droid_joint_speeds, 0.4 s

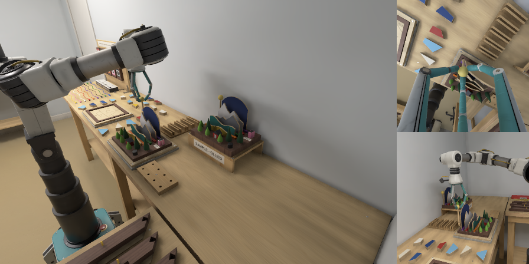R joints 108 30 -97 100 -75 89 -21, 462 -27 199, -1 0 -100, -1 -100 0, 21, tips 0 -16 199, 16 9 199, -14 8 199. Torso joints 383. Base. Camera 31 -996 554, 56 67 -48, 76 -65 -2

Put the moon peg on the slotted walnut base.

[-0.01, -0.01, 0.00, 0.00, 0.00, 0.00, 0.00, 0.97, 0.000, 0.000, 0.000, 0.000, 0.000, 0.000, 0.000, 0.000, 0.000, 0.000, 0.000, 0.000, 0.000]
